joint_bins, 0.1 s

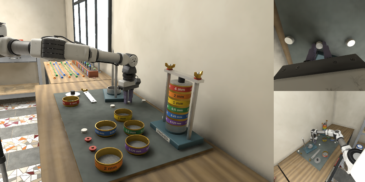R joints 41 93 -102 68 -82 80 -96, 869 -92 888, 0 1 -100, -86 -51 0, 22. Torso joints 675. Base. Camera 630 -1053 1264, 27 91 -30, 96 -27 5

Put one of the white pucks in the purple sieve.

128 129 129 128 129 129 128 2 128 128 128 128
